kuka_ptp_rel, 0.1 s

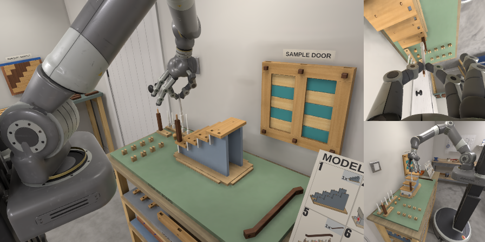R joints 27 43 67 104 -42 57 -137, 544 295 341, -2 35 -93, -98 18 9, 1, tips 0 -13 175, 30 94 176, 0 11 177, -30 99 175. Torso joints 881. Base. Camera 93 -557 647, 43 81 -41, 86 -50 -11

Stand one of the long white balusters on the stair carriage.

PTP_REL {A1 -1.08, A2 1.45, A3 -1.86, A4 0.84, A5 -0.86, A6 -2.71, A7 1.37}
GRIP(0.0)
